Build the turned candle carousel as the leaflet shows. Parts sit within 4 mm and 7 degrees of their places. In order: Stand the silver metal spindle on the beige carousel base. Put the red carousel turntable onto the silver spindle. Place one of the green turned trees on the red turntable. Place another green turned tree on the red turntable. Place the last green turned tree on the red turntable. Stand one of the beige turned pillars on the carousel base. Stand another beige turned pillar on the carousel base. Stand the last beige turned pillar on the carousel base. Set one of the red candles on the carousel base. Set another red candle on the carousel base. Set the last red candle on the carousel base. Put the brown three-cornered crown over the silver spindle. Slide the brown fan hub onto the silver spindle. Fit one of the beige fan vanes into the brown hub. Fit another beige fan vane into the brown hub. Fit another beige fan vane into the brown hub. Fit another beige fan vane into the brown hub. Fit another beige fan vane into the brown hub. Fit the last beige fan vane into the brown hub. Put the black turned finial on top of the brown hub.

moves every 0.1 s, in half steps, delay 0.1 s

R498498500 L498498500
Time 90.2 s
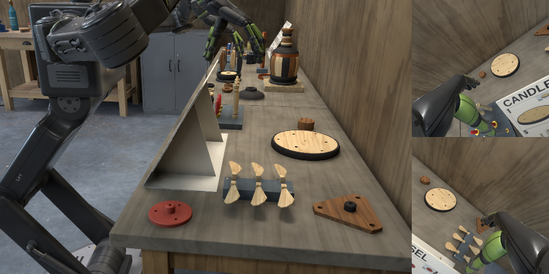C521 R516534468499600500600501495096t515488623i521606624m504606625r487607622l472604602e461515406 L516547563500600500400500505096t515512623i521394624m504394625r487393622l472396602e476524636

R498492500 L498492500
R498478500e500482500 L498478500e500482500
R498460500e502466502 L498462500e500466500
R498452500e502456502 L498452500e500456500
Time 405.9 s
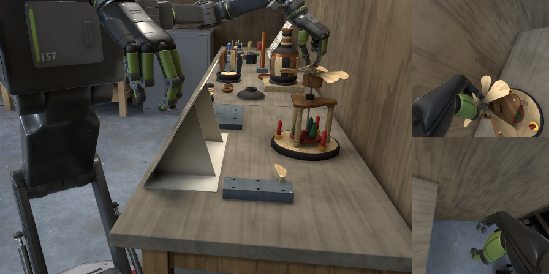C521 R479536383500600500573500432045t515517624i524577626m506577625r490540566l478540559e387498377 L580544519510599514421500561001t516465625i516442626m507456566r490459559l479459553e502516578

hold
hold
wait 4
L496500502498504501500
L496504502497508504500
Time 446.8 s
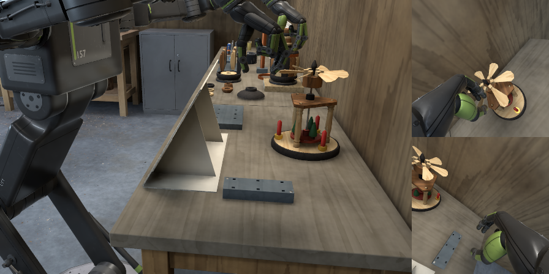C521 R529536447500600500599500488045t515517624i524577626m506577625r490540566l478540559e459498388 L566538537500600498409501542012t515467625i524442626m506439625r490459566l479461560e488510596

L498526500t500495500m500505500
L496512499t500494500m500505500
L496502498t500494500m500505500
Lt500497499i499501500m500502499
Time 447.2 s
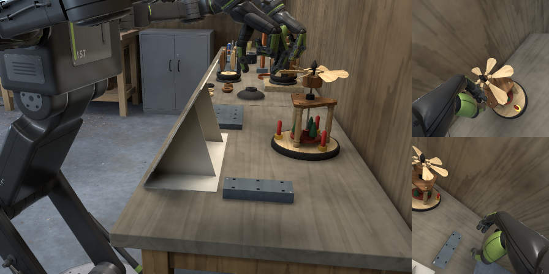C521 R529536447500600500599500488045t515517624i524577626m506577625r490540566l478540559e459498388 L567544537500600500409500542000t515461625i524449625m506445626r490459566l479461559e488512597

Lt500494497i499503499m500503498r500500498l500500498
Lt500494498r500500497
Lm500502499l500500497
Lt501496499m500501500r500500497
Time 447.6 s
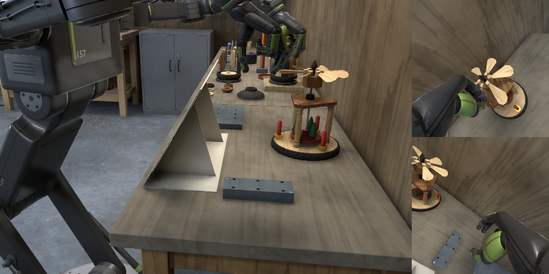C521 R529536447500600500599500488045t515517624i524577626m506577625r490540566l478540559e459498388 L567544537500600500409500542000t515458624i524450625m506448624r490459564l479461558e488512597

Ll500500498
Lr500499498l500499498
hold
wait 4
L498514498
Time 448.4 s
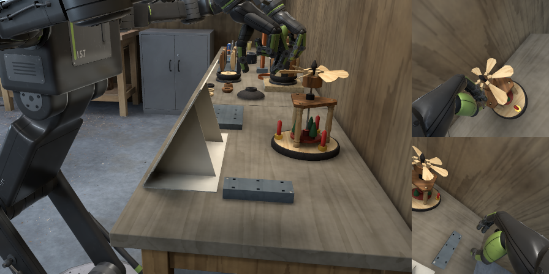C521 R529536447500600500599500488045t515517624i524577626m506577625r490540566l478540559e459498388 L567544537500600500409500542000t515458624i524450625m506448625r490459561l479459555e488512597

L498530498
L496536499
L496532499
L498524500
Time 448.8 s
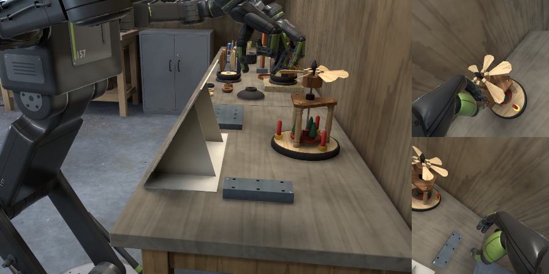C521 R529536447500600500599500488045t515517624i524577626m506577625r490540566l478540559e459498388 L567551537500600500409500542000t515458624i524450625m506448625r490459561l479459555e487513597

L496518498
hold
L495500495
L495498495
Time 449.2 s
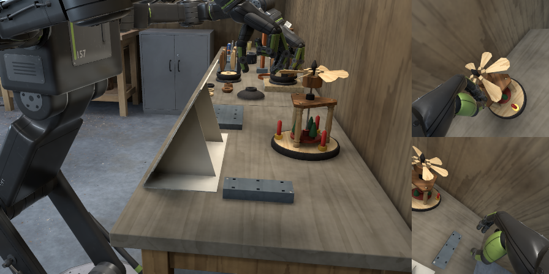C521 R529536447500600500599500488045t515517624i524577626m506577625r490540566l478540559e459498388 L567554537500600499409500542000t515458624i524450625m506448625r490459561l479459555e487515597

L495498495
L495496493
hold
L497496496
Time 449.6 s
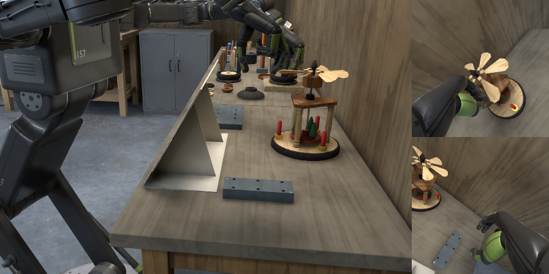C521 R529536447500600500599500488045t515517624i524577626m506577625r490540566l478540559e459498388 L566554536500600500409500542000t515458624i524450625m506448625r490459561l479459555e487515597

L495498495
L495498493
L495498495
L495496495
